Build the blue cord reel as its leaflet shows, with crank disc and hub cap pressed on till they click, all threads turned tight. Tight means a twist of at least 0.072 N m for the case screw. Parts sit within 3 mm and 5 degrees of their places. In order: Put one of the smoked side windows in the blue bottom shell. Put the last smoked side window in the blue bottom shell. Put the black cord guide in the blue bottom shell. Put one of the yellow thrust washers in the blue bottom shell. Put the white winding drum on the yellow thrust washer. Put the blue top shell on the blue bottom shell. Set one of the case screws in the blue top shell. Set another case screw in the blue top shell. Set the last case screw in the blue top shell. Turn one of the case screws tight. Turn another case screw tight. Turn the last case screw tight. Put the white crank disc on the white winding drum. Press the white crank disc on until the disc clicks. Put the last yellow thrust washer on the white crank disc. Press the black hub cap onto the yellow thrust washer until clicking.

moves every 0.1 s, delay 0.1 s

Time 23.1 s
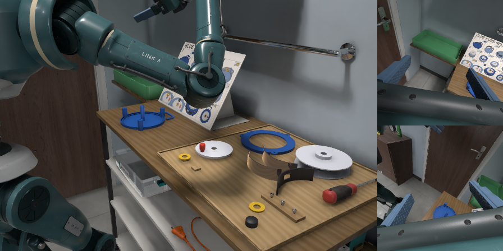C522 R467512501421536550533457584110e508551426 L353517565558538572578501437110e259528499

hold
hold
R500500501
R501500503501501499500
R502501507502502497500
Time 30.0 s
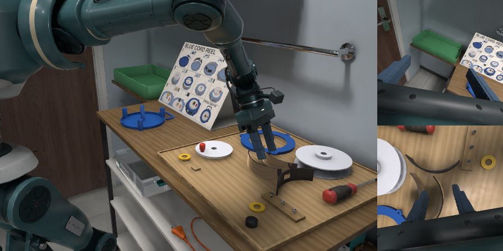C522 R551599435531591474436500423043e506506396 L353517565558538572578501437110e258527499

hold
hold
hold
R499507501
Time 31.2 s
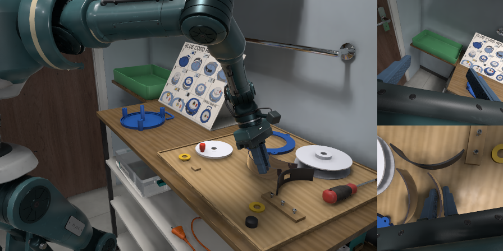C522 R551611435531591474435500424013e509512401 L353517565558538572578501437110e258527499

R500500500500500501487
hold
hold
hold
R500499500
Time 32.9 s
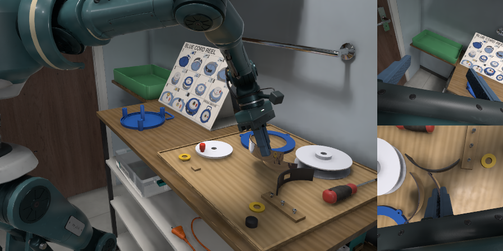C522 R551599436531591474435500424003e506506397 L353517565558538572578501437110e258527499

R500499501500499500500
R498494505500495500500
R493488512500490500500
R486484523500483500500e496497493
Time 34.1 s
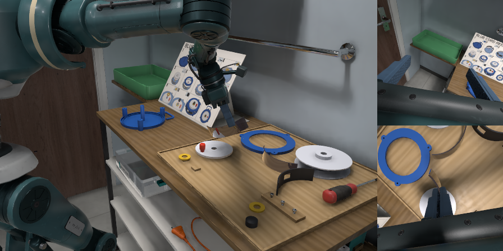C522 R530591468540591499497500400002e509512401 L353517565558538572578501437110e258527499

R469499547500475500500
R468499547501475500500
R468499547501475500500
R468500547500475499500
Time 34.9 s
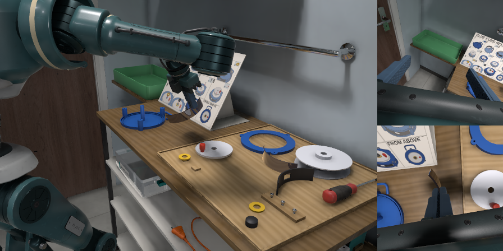C522 R503591508530592526566499425002e513534425 L353517565558538572578501437110e258527499

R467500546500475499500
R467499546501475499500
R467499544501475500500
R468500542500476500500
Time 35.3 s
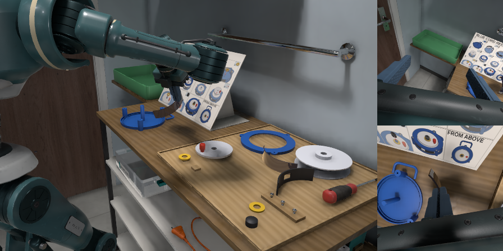C522 R488591530517591536591499458002e509543445 L353517565558538572578501437110e258527499

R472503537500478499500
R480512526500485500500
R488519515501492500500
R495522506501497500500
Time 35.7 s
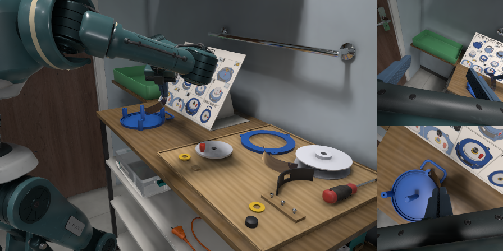C522 R478593543507592539599500483002e505546455 L353517565558538572578501437110e258527499

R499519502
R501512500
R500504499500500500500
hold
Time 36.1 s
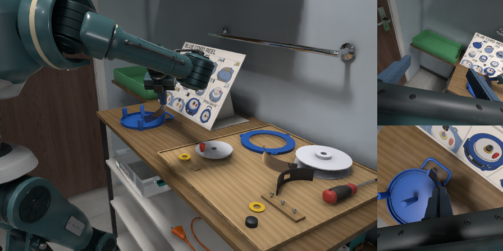C522 R477601544506591540599500486002e504549455 L353517565558538572578501437110e258527499

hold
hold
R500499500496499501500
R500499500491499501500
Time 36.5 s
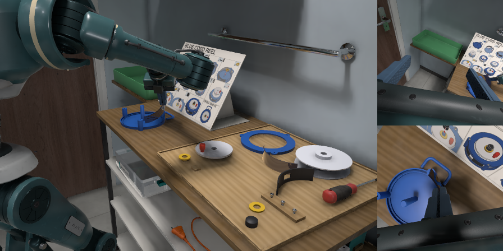C522 R476601544505592538599500486002e504549456 L353517565558538572578501437110e258527499

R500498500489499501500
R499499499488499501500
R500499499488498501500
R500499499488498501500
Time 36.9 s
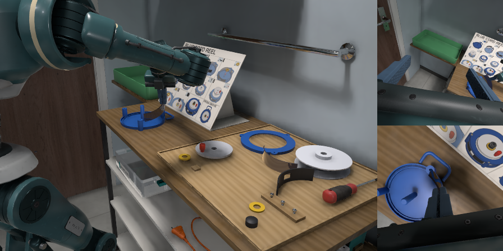C522 R476600544503597524599500488002e502548461 L353517565558538572578501437110e258527499

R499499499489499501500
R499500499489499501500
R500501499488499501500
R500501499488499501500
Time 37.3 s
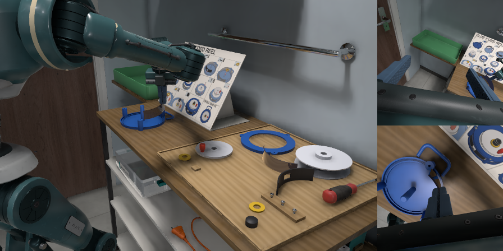C522 R476600543501600506600500490002e498546470 L353517565558538572578501437110e258527499

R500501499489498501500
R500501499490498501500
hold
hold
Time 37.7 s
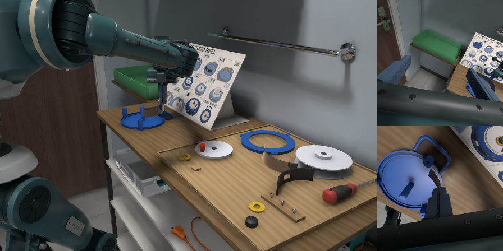C522 R476601543499600492600500493002e494546475 L353517565558538572578501437110e258527499

hold
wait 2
R499506500
R498512499501501500500
R499517499
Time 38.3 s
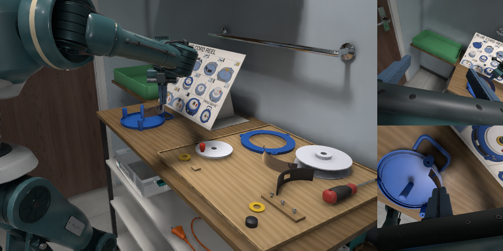C522 R476601543499600492600500493002e494546476 L353517565558538572578501437110e258527499

R500518500
R500516500
R500511500
R500509500
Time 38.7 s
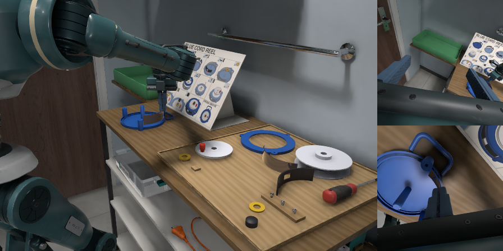C522 R475609543499600493600500492002e493549475 L353517565558538572578501437110e258527499

R500507500
R500504500
hold
hold
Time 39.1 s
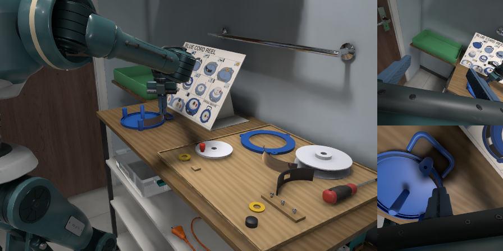C522 R475611543499600493600500492002e492550475 L353517565558538572578501437110e258527499

R500501500500500500514
hold
hold
hold
hold
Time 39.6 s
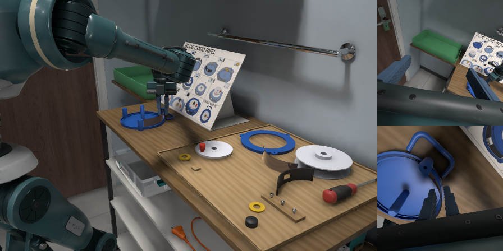C522 R475611543499600493600500492016e492550475 L353517565558538572578501437110e258527499

hold
R500492500
R500483499500500500506
R503476497
R507473492500499500500
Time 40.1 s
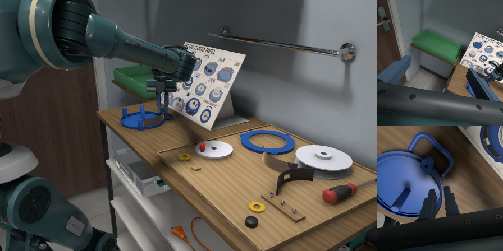C522 R476608543499600493600500492016e493548475 L353517565558538572578501437110e258527499

R516477482500496500500
R525485472501494500500
R532493464501493501500
R535497461500493501500
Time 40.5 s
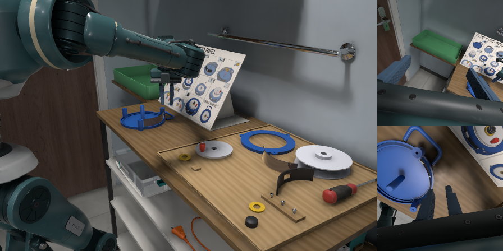C522 R482599536500600494600500497022e500544467 L353517565558538572578501437110e258527499

R535499460500492500500
R535500459500492500500
R535499460500492500500
R536499460500492500500
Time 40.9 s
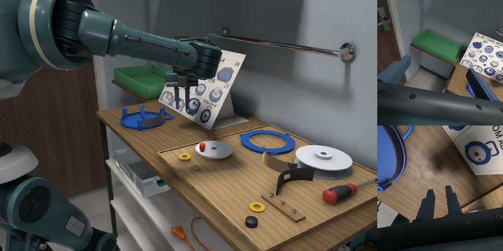C522 R498598517500600495600501509022e511539444 L353517565558538572578501437110e258527499

R536499460501492500500
R535500460501493500500
R535500460500493500500
R536499459500492500500
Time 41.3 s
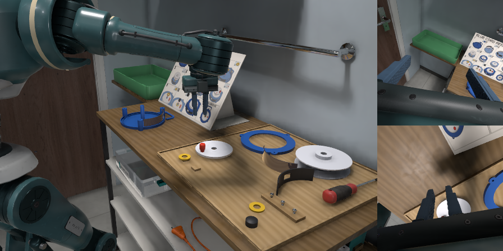C522 R511597502500600497598500519022e513534430 L353517565558538572578501437110e258527499

R536499459500492500500
R536499459500492500500
R535499460501492500500
R535499460501493500500
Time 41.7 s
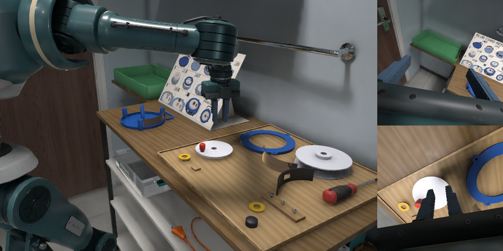C522 R526596485500600497595500531022e513526416 L353517565558538572578501437110e258527499

R535500459500493500500
R535500459500492500500
R535500459500492500500
R535501460500493500500
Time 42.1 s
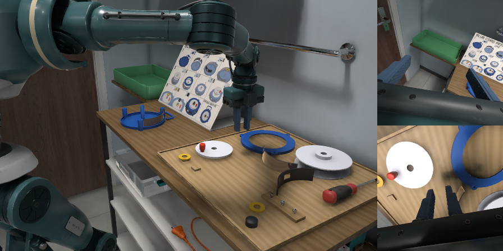C522 R541596468500600499591500541022e511518406 L353517565558538572578501437110e258527499

R532507463500494500500
R528512467500495500500
R520514476
R512512485
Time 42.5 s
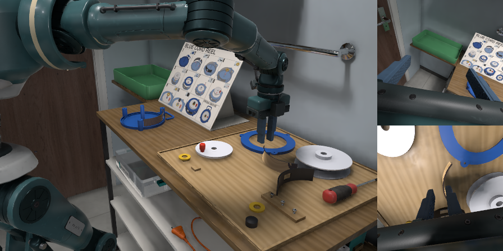C522 R556599451500600500587500549022e509515403 L353517565558538572578501437110e258527499

R505508493
hold
hold
hold
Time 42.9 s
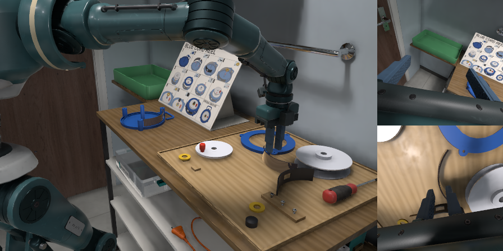C522 R558602449500600500587500550022e510515403 L353517565558538572578501437110e258527499

hold
R499507501
R498514502500501500491
R498518502
R499517501
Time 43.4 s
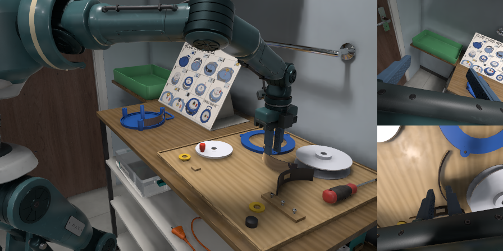C522 R558605449500600500587500549020e510516404 L353517565558538572578501437110e258527499

R500516500
R500514500
R500509500
hold
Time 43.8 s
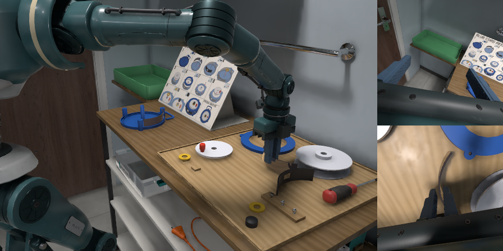C522 R558611449500600500587500549013e511519406 L353517565558538572578501437110e258527499

R500500500
R500499500500500500487
hold
hold
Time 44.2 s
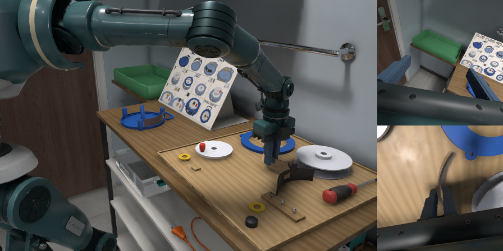C522 R558612450500600500587500549007e511519407 L353517565558538572578501437110e258527499

hold
R500499500
R500495500
R500489500
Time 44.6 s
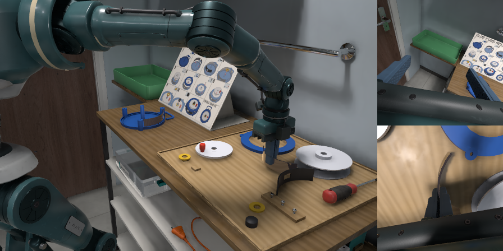C522 R558612450500600500587500549002e511519406 L353517565558538572578501437110e258527499

R500482500
R501478500
R501480500
R500484501
